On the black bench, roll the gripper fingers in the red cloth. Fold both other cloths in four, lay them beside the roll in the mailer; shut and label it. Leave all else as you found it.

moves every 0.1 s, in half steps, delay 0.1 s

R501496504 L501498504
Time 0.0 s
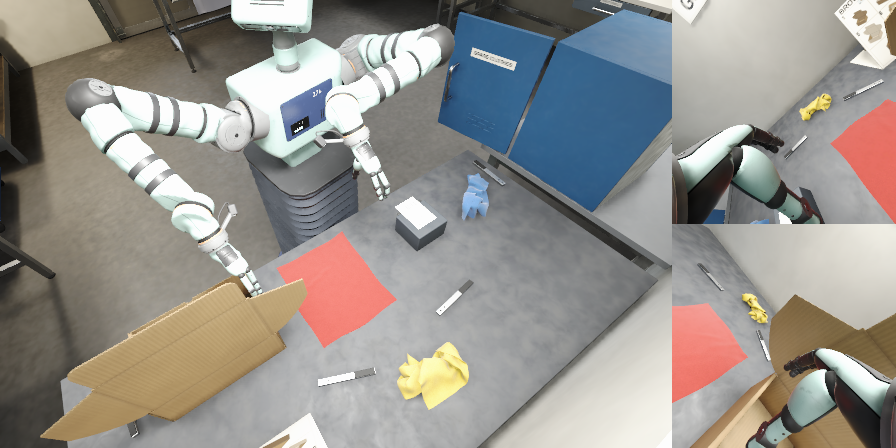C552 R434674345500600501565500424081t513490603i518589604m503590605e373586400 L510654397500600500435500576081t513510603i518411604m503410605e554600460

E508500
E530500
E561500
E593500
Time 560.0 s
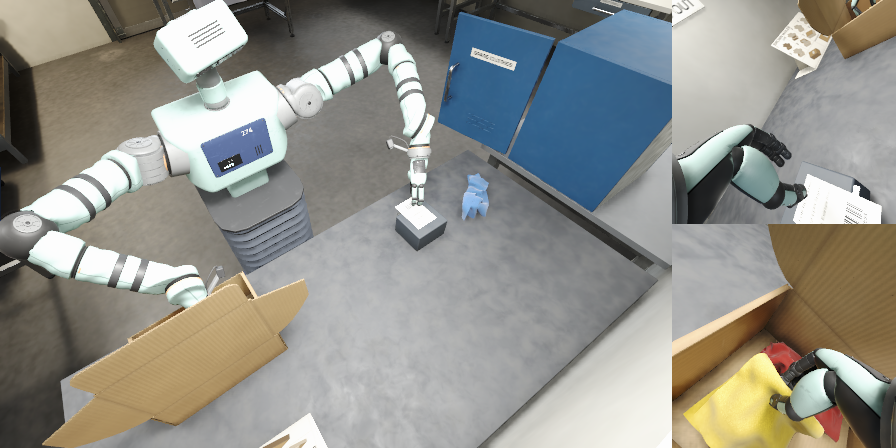C552 R414711331489595529554531421001t513534603i518547604m503548605e347616341 L544687415500600491498509600035t513484604i518437606m503437606e531622510

R507514490499500496500
R506516491499500496500
R504514492499502496500
R504514492499502496500
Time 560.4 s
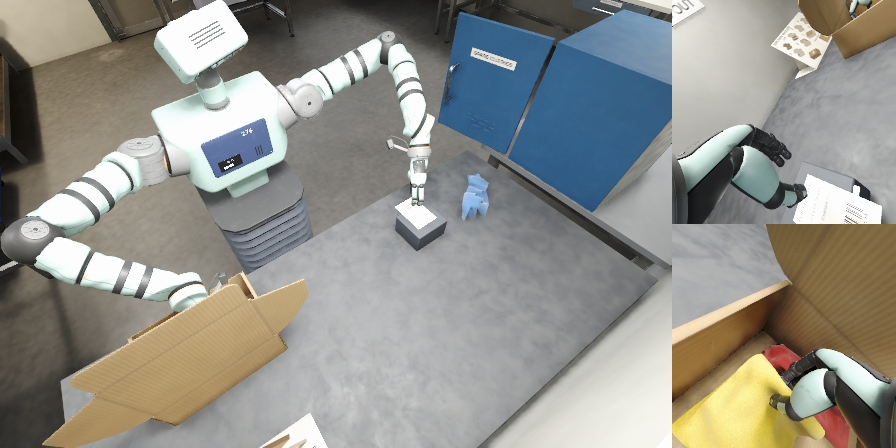C552 R416714328492595529554529421001t513534603i518547604m503548605e349619340 L544687415500600491498509600035t513484604i518437606m503437606e531622510

R504516492499500496500
R502516493499500496500
R502514496
R500514500
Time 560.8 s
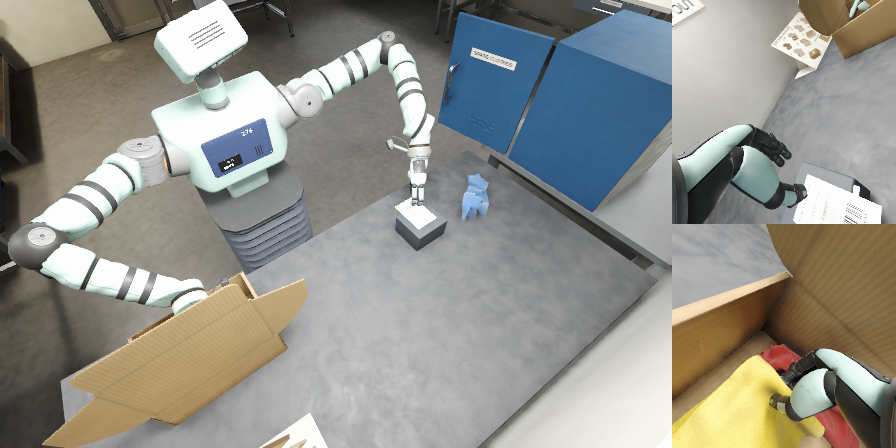C552 R417719327494595529554528421001t513534603i518547604m503548605e350622339 L544687415500600491498509600035t513484604i518437606m503437606e531622510

R498514501
R498514501
R498510501
R497504500
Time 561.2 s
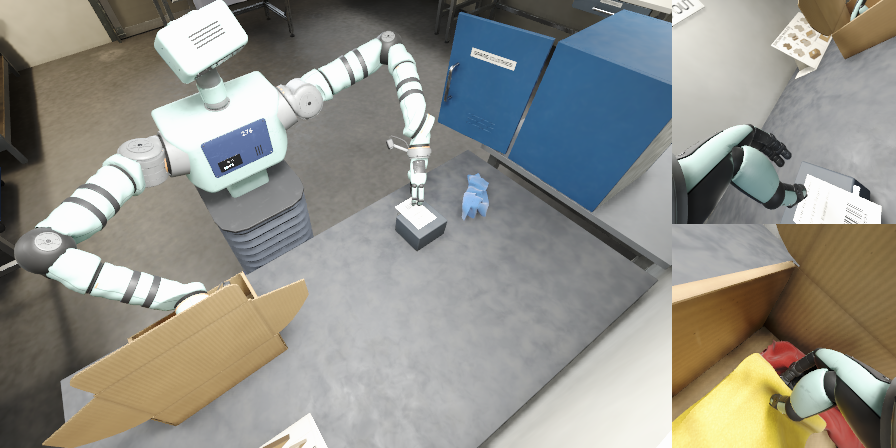C552 R417722327494596529555527421001t513534603i518547604m503548605e351624338 L544687415500600491498509600035t513484604i518437606m503437606e531622510

hold
R498498501
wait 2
R497498502
R495500504
R493502508
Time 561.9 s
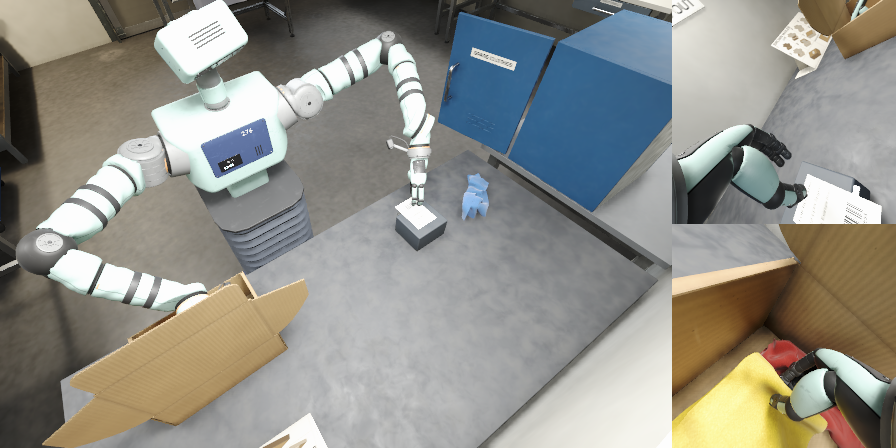C552 R417722327494596529554527421001t513534603i518547604m503548605e351625338 L544687415500600491498509600035t513484604i518437606m503437606e531622510

R493502510
R493502510
R493502508
R493504508
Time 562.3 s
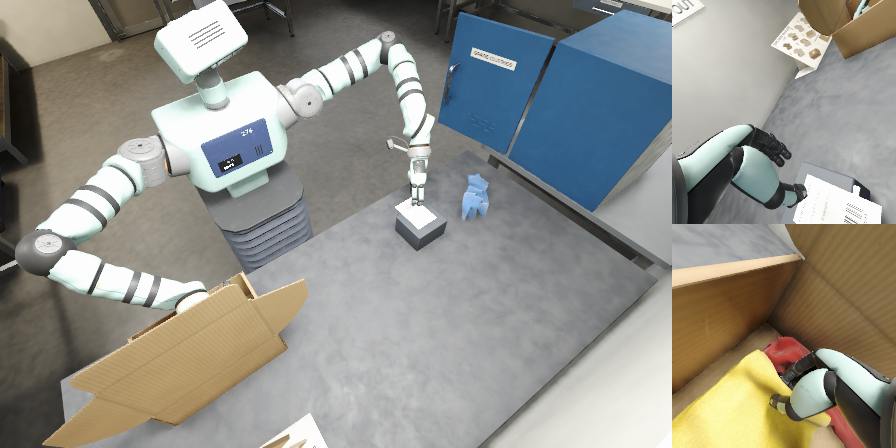C552 R416723328494596529554527421001t513533603i518547604m503548605e350626338 L544687415500600491498509600035t513484604i518437606m503437606e531622510

R493504508
hold
R498500504
hold
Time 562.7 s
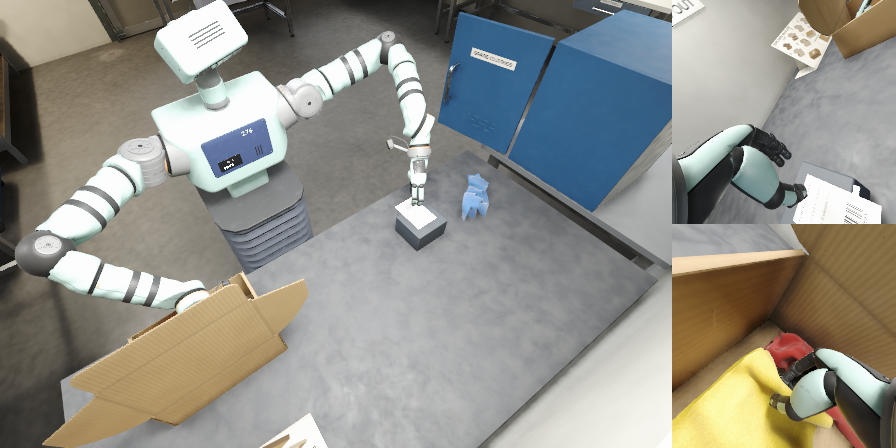C552 R415724329494596529554527421001t513533603i518547604m503548605e349626338 L544687415500600491498509600035t513484604i518437606m503437606e531622510

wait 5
R500500503
hold
R498498501
hold
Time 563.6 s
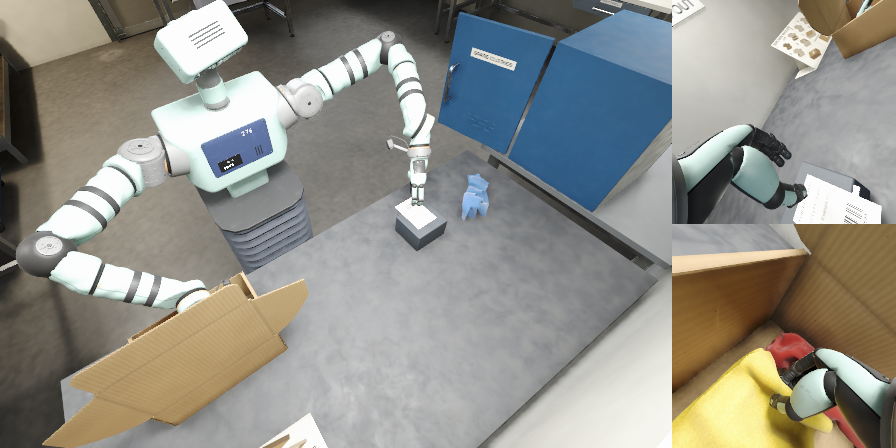C552 R415725330494596529554527421001t513533603i518547604m503548605e349627338 L544687415500600491498509600035t513484604i518437606m503437606e531622510

hold
Rt501508497i499495498m500497499
Rt502511496i499493497m501497498
R500496500499500498500t501507498i499495499m500498499
R500494500496500498500t501499500i500501500m500502500
R499496498495500496500t500493501i500504501m500504501
R499496498495500496500i500505501
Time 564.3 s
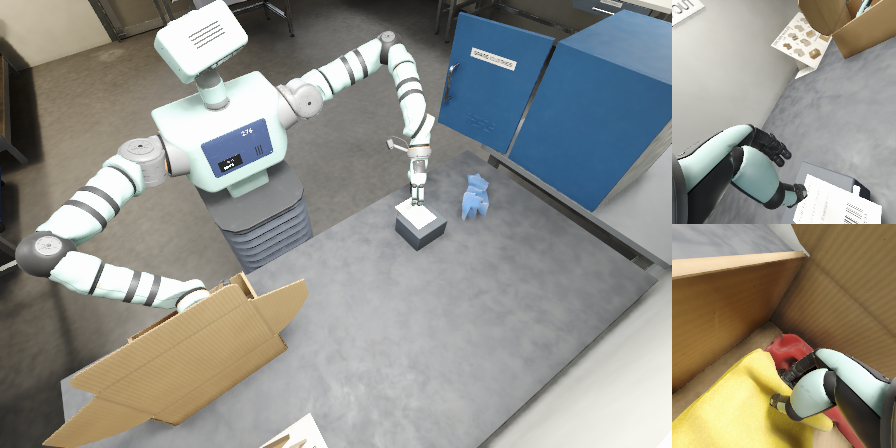C552 R415724329495596527555525420003t513533603i517548605m503549605e348627338 L544687415500600491498509600035t513484604i518437606m503437606e531622510

R499494498t500490501i500507500m500506500
R499494498496500498500t500496501i500503500m500503500
R500492497t500494500i500506500m500506500
R502490499498500497500t500498500i500503500m500503500
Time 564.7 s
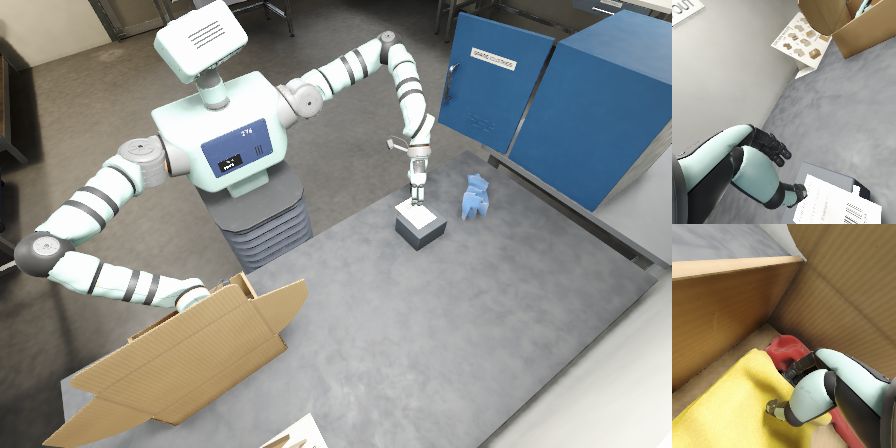C552 R416724329497597524555522419017t513525604i517554605m503554605e347627339 L544687415500600491498509600035t513484604i518437606m503437606e531622510

R500486497t500494500i500506500m500506500
R500482497t500498500i500502500m500502500
R499472498500496500500t500496500i500504500m500504500
R496464498500494503500m500502500
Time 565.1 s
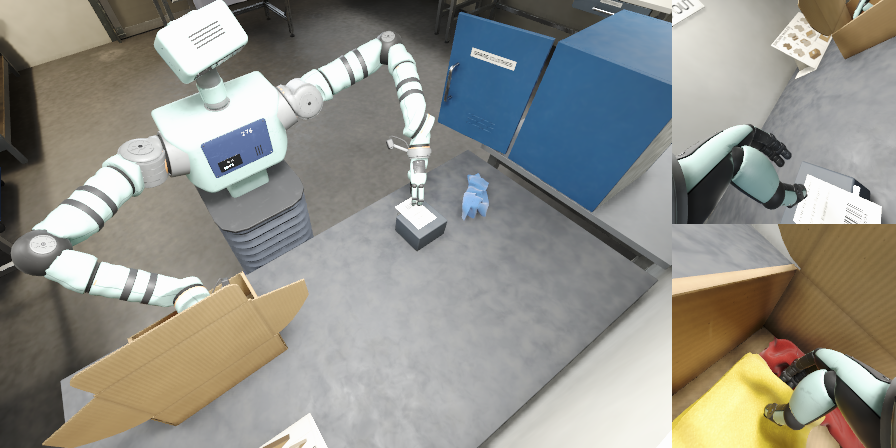C552 R416721328498597524555521419025t512521604i517559605m503559605e347626339 L544687415500600491498509600035t513484604i518437606m503437606e531622510

R494458499501490504500e500462507
R493454500501488504500e494460509
R491452502498488504500e491462512
R490452503498488504500e490464513
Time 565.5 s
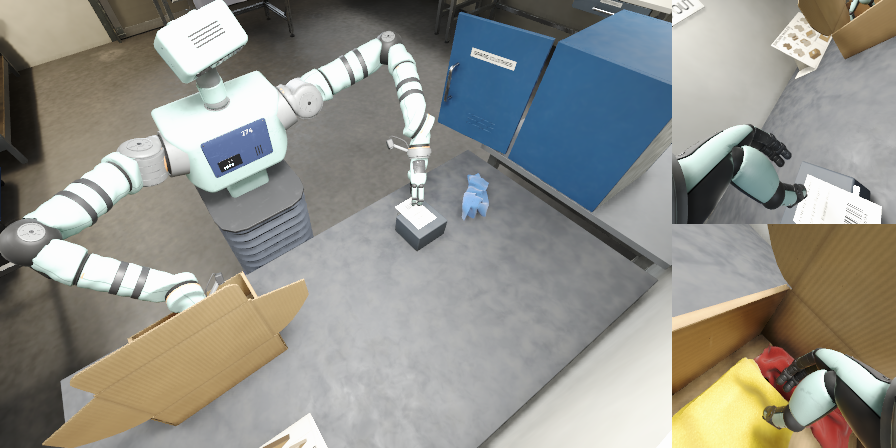C552 R415711327494597523561522424029t512519604i517561605m503561605e345617341 L544687415500600491498509600035t513484604i518437606m503437606e531622510

R491454502501488504500e487470513
R493456500501490504500
R494468502500492503500
R496480501501494502500
